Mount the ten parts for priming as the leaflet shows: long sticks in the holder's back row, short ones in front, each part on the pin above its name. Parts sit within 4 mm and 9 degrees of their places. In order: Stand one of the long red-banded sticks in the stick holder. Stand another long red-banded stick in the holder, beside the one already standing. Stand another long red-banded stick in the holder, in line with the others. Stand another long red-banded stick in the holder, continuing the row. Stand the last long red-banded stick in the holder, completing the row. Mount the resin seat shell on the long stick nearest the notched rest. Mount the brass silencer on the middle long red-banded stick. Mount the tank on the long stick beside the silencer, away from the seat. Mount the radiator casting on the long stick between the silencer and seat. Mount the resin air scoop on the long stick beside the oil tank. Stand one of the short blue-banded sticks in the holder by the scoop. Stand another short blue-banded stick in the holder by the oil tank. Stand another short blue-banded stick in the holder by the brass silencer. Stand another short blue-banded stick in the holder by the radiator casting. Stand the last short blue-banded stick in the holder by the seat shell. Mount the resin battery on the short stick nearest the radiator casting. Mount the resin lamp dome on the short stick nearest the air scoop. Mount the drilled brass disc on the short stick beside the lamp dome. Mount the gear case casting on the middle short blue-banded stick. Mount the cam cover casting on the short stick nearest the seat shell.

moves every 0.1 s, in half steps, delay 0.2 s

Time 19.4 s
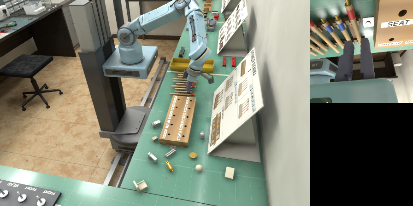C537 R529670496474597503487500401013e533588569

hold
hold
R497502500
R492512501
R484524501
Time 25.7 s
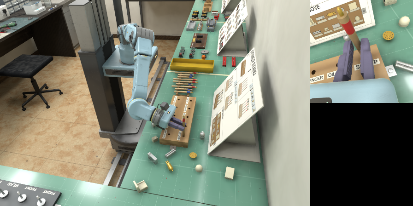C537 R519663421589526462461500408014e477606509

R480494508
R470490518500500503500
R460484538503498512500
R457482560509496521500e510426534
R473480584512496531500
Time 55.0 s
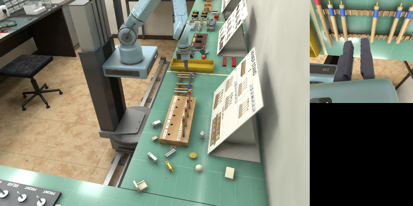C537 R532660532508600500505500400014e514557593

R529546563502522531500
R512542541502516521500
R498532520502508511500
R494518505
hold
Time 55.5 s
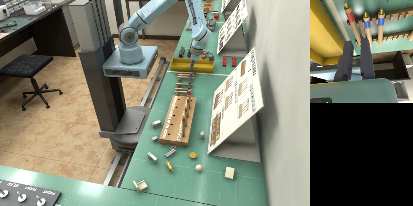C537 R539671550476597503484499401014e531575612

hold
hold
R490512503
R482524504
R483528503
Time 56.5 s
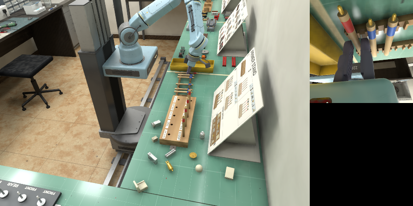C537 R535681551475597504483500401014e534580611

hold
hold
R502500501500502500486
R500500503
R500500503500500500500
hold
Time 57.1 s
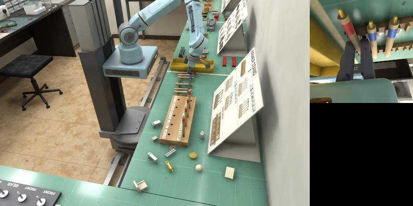C537 R535681551475597504482500402010e535580611

R500500500
hold
hold
hold
R500484500
R501466496500498497500
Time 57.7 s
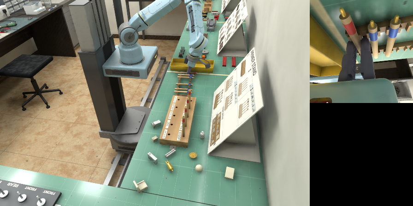C537 R535681551475597504483500402008e535580611

R509452474499492487500
R518442448497484473500
R522436425496476458500
R526436413496472448500
R524444412498476444500
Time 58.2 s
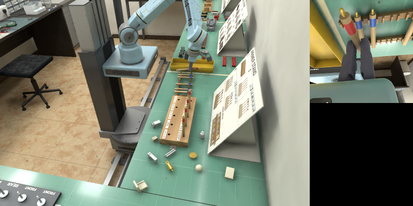C537 R538669544489599501492500400008e529571607

R520454421501484447500
R516458423504488446500
R513460423504494446500
R511460419504500444500
R505462417503504441500
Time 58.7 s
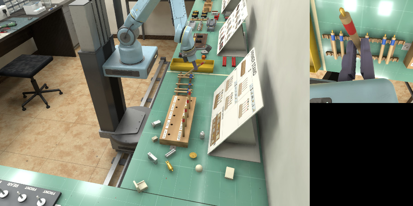C537 R543655521538592504509500400008e509555581

R499466413503510441500
R492472405502516440500e470528412
R480482404501522441500
R469492406498526444500
R457512417495528452500
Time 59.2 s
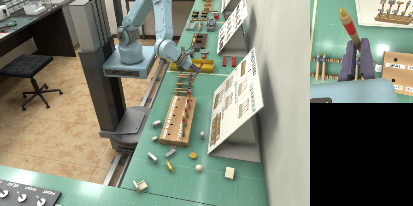C537 R543646497580559499500499400008e497557557

R455530433495526459500
R468536459497520473500
R483532483498512486500
R494520498
hold
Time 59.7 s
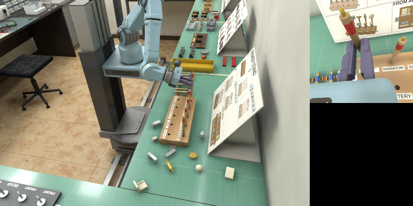C537 R533650480594528480479500402008e491569537

hold
hold
R502512501501500498500
R502526501
R503532500
R500532500
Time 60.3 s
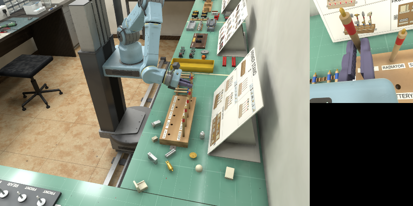C537 R533653480594526478477500403008e491571534

R500530500
R502530501500500500500
R500518500
R500512500
hold
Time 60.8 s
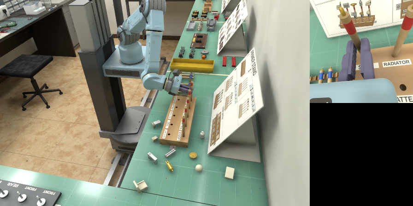C537 R533662479594525478477500403008e492578530

R500502500
hold
hold
R500502500500500500530
hold
hold
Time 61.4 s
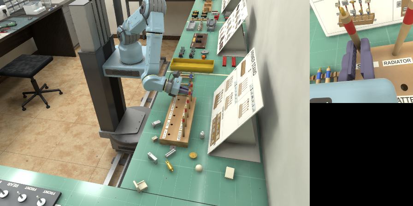C537 R533663479594525478477500403009e492579529

hold
hold
hold
hold
R500498497
R497498498
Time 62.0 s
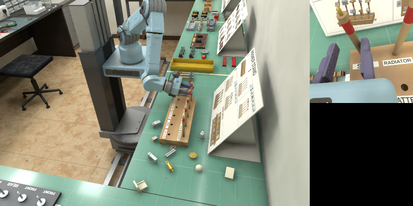C537 R533663479594525478477500403039e492579529

R493498500
R486496502
R475494504500498503500
R466494503502494511500
R460496498504488522500
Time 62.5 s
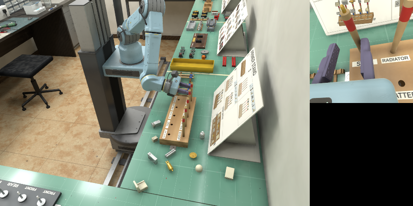C537 R531662479594525478477500403039e491578529

R459498492507480532500
R461502489506478536500
R465504487503478540500
R466502485503478540500
R467502484501478540500
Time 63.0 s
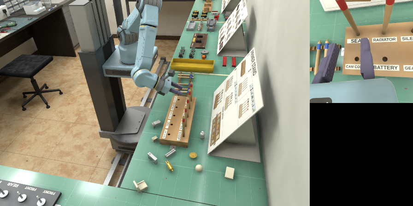C537 R520662478587550493493499400039e488574530

R467504484498476540500
R467504484497476542500
R465504480496476544500
R462504477490472547500
R459506475486470549500e539520508
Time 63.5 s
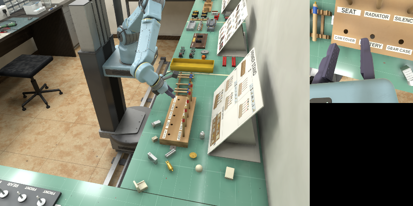C537 R510663473560579509515500401039e491573532

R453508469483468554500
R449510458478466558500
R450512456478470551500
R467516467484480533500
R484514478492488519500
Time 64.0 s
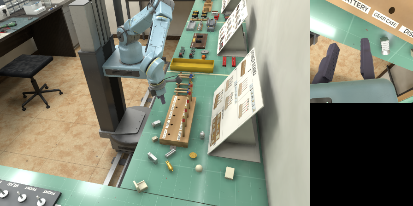C537 R497665464512599505544499410039e501579534

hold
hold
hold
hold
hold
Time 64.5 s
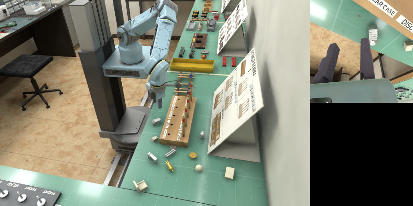C537 R494667460500600500551500414039e505583534

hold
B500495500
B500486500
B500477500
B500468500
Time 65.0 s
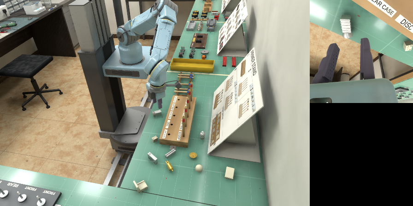C537 R494667459500600500551500414039e505583533

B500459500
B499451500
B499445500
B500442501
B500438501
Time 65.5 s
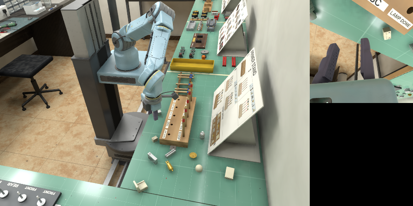C537 R489667438500600500551500414039e500583515

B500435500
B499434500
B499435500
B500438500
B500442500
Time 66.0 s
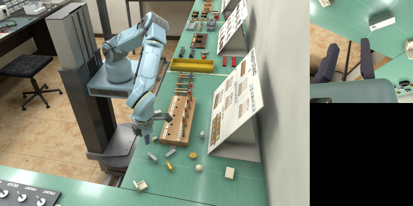C537 R481667404500600500551500414039e492583481

B499447501
B499452501
B500459500
B500469500
B500477500
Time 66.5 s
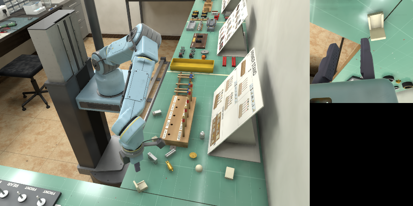C537 R474667375500600500551500414039e485583451

B500487500
hold
hold
hold
hold
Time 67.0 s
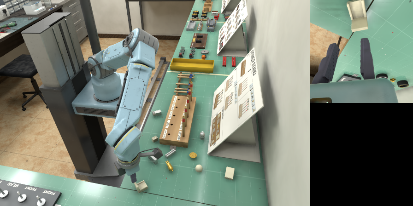C537 R472667367500600500551500414039e483584441

R506498499
R514498498
R528510496
R535522493
R525526496
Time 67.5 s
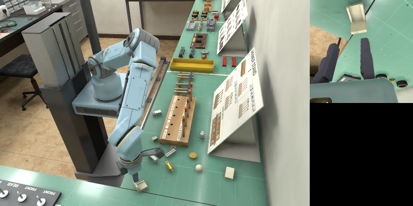C537 R474667367500600500551500414039e483584441

R511520498497500500500
R503512500
hold
hold
hold
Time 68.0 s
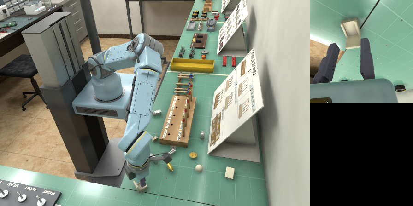C537 R479672366500600499551499414039e486588440

R497516500500502500500
R494534501
R497544500
R499542502
R499530502
R498518499
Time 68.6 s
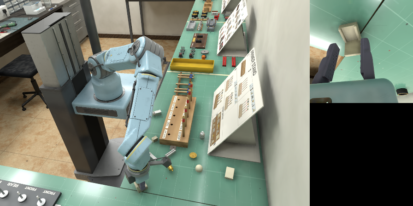C537 R478677366500600499550499414039e487591439

R500508500
hold
hold
hold
R499500502500500500461
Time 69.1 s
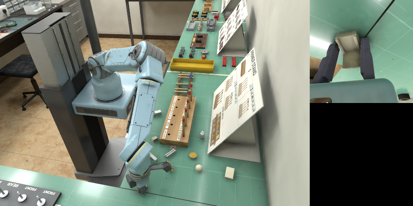C537 R478683366500600499550499414039e487594438

hold
R499500502
hold
hold
hold
hold
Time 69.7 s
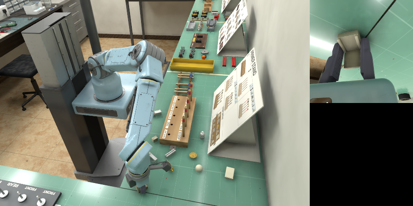C537 R478683366500600499550499414030e487593438

hold
R502486501
R502470507
R513454527
R527446552
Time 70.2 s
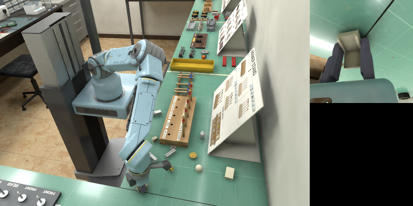C537 R478681367500600499550499414029e487593438

R541442577502496501500
R547442591503492500500
R552442602501484498500e521434597
R552446605500478500500e514436599
R554452606502474501500
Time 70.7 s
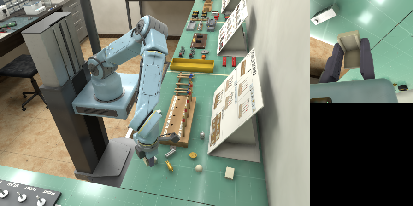C537 R488665385501600500554499416029e491578454

R553456603502470501500
R555458604502468501500
R555462604500466500500
R554464606500466500500
R554466606502466501500
